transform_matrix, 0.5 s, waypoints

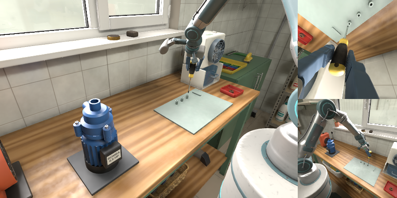R 667 -53 205, 42 -28 -87, 58 82 2, 33. Base. Camera -127 487 539, 81 -31 -50, -35 -94 3
matrix: -0.701 0.577 0.418 0.667 0.507 0.816 -0.277 -0.053 -0.501 0.018 -0.865 0.205; gripper: 0.033
base: 0.000 0.000 0.000

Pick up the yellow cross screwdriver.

matrix: -0.702 0.577 0.419 0.667 0.506 0.817 -0.277 -0.048 -0.502 0.018 -0.865 0.199; gripper: 0.000
base: 0.001 0.000 0.000
